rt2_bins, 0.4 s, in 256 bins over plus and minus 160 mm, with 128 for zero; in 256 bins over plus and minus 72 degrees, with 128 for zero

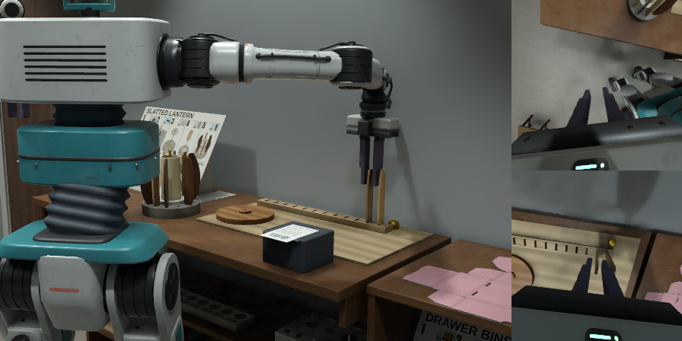R 399 -606 137, 0 0 -100, -56 -83 0, 23. L 300 300 308, 0 0 -100, -26 -97 0, 30. Base. Camera -1257 -539 482, 97 14 -19, 14 -99 0

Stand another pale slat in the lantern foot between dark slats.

0 128 128 128 128 128 128 255 128 128 128 128 128 128 196 128 128 128
